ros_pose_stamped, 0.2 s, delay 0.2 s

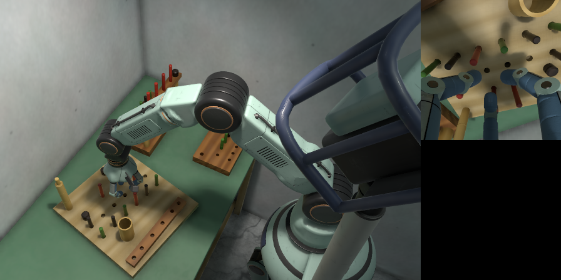R 544 105 138, 0 -1 -100, 87 50 -1, 28, tips 0 -22 146, 19 11 146, -19 11 146. Camera 98 601 1207, 21 -58 -78, -90 -42 7
pose: {position: {x: 0.5442, y: 0.1048, z: 0.1379}, orientation: {x: 0.500, y: 0.866, z: -0.003, w: 0.000}}
gripper: {position: 0.0278}
thumb: {thumb_x: 0.0000, thumb_y: -0.0217, thumb_z: 0.1461}
index: {index_x: 0.0189, index_y: 0.0113, index_z: 0.1463}
middle: {middle_x: -0.0192, middle_y: 0.0107, middle_z: 0.1464}

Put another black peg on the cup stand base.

pose: {position: {x: 0.5892, y: 0.1936, z: 0.1268}, orientation: {x: 0.499, y: 0.866, z: 0.000, w: 0.001}}
thumb: {thumb_x: 0.0000, thumb_y: -0.0218, thumb_z: 0.1461}
index: {index_x: 0.0196, index_y: 0.0112, index_z: 0.1465}
middle: {middle_x: -0.0196, middle_y: 0.0113, middle_z: 0.1465}
